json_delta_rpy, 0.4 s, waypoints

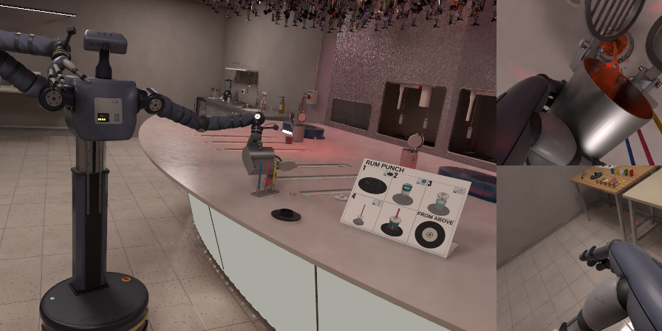R 448 -235 487, 71 43 -56, 48 -87 -7, 96, tips 15 -12 123, 21 106 124, 4 106 125, -13 107 122, -28 104 102. L 367 690 153, 72 -51 -47, 45 -18 88, 81, tips 18 8 124, 20 -87 125, 4 -88 127, -13 -90 122, -28 -87 109. Base. Camera 1885 -648 584, -74 63 -23, 62 78 10

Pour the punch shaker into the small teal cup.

{"right": {"position": {"x": -0.7, "y": -1.4, "z": 0.0}, "rotation": {"roll": 0.1, "pitch": 0.0, "yaw": 0.0}}, "left": {"position": {"x": -0.8, "y": -0.1, "z": 5.0}, "rotation": {"roll": -0.5, "pitch": 0.5, "yaw": 0.0}, "grip": 0.69, "thumb": {"thumb_x": -1.8, "thumb_y": -45.2, "thumb_z": 1.5}, "index": {"index_x": -0.2, "index_y": 34.6, "index_z": -5.9}, "middle": {"middle_x": 0.5, "middle_y": 22.9, "middle_z": -4.2}, "ring": {"ring_x": 0.7, "ring_y": 5.0, "ring_z": 0.0}, "little": {"little_x": 0.7, "little_y": 1.2, "little_z": 0.3}}, "base": {"forward": -0.1, "left": 0.0, "turn_left": 0.0}}
